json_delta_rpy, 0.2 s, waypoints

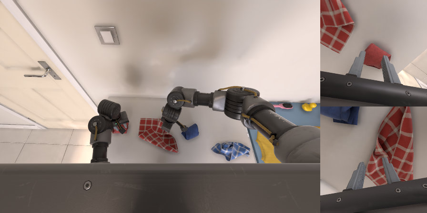R 425 -48 851, 6 3 -100, -89 45 -4, 38. L 410 218 882, 0 0 -100, -36 93 0, 37. Base. Head 0 60. Camera 117 0 1619, 50 0 -87, 0 -100 0

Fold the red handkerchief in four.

{"right": {"position": {"x": 6.5, "y": 27.2, "z": -12.1}, "rotation": {"roll": -0.9, "pitch": 1.6, "yaw": 6.5}}, "left": {"position": {"x": 3.1, "y": 7.0, "z": 0.9}, "rotation": {"roll": 0.0, "pitch": 0.0, "yaw": 8.0}}}
